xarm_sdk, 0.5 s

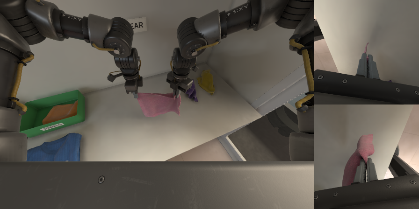R 474 -101 315, -3 -1 -100, -70 -71 3, 5. L 473 111 314, -4 0 -100, 100 0 -4, 3. Base. Head 0 56. Camera 121 0 747, 56 0 -83, 0 -100 0
right.set_servo_cartesian([474.3, -101.5, 315.3, 178.2, 0.9, -44.4])
right.set_gripper_position(38)
left.set_servo_cartesian([473.3, 111.0, 314.0, -178.0, 0.0, 89.9])
left.set_gripper_position(22)
base.move(0.0, 0.0, 0.0)
head.move(-0.1, 56.0)

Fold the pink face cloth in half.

right.set_servo_cartesian([441.3, -94.2, 308.9, 175.2, 1.0, -64.7])
right.set_gripper_position(31)
left.set_servo_cartesian([440.4, 119.0, 307.7, -175.3, 0.1, 90.1])
left.set_gripper_position(3)
